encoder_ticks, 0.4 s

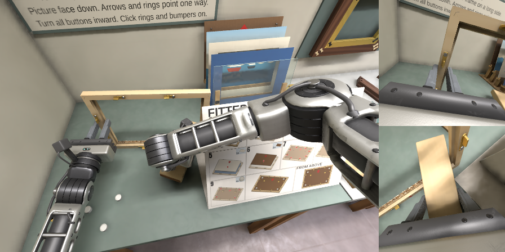R joints 76 -5 -115 89 -133 81 123, 406 62 39, 49 -11 -87, -25 -97 -2, 72. L joints -25 4 9 116 -7 -2 15, 438 304 133, 99 11 1, 11 -99 0, 21. Torso joints 484. Base. Head 5 50. Camera 117 6 533, 64 6 -77, 9 -100 0
2908,1991,744,3062,537,2968,3444,72,1768,2098,2149,3368,1971,2030,2214,21,484,0,0,2048,2105,2616

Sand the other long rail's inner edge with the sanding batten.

2882,1952,742,3115,525,3039,3520,61,1769,2098,2149,3364,1972,2027,2214,0,484,0,0,2048,2105,2616
